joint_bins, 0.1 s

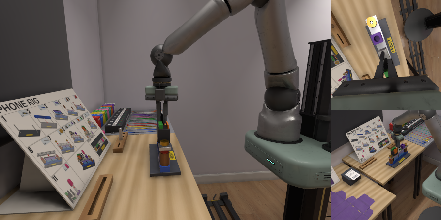R joints -35 24 -42 111 20 53 89, 500 9 960, 0 1 -100, -97 26 0, 11. Torso joints 486. Base. Camera 548 654 1129, -9 -98 -20, -100 9 -1

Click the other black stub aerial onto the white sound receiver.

128 128 128 128 128 128 128 59 128 128 128 128
